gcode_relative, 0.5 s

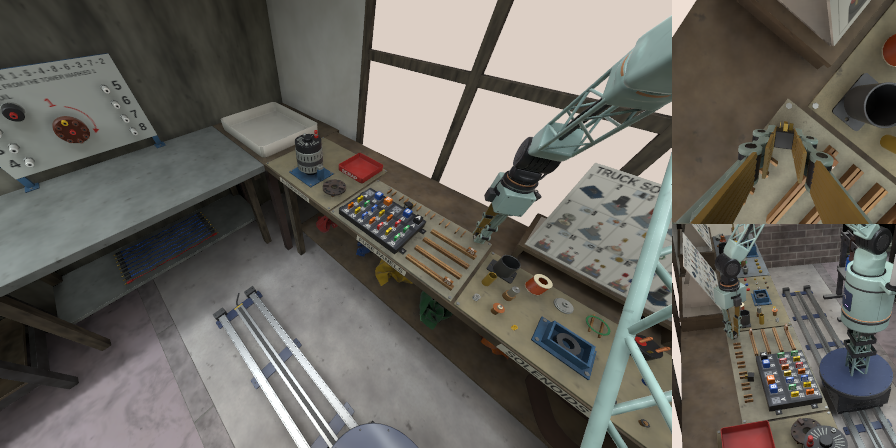R 819 282 28, 0 0 -100, -86 -50 0, 26. Base. Camera 35 266 711, 47 48 -74, 71 -70 0

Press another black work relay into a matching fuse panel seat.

G91 G1 X0.2 Y0.0 Z-7.3 A0.1 B0.0 C-0.4 S1.5
